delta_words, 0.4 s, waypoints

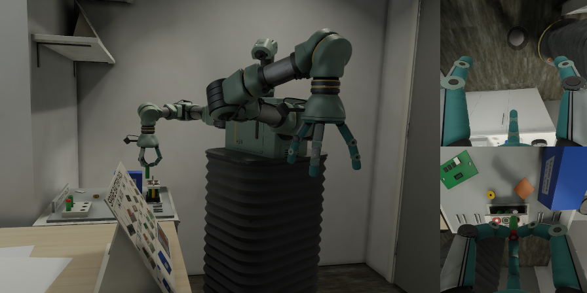R -311 314 1592, -1 100 0, 33 0 94, 13, tips 0 -15 131, 13 7 132, -12 7 132. L 221 136 780, 0 100 0, -60 0 80, 142, tips 0 82 147, 71 -41 147, -71 -41 147. Base. Camera 470, 0 13 99, 100 -3 0

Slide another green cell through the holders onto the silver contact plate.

R right 12 down 12 away 8 ccw 1 close 13t500509494i487492490m513492490 L left 1 near 1
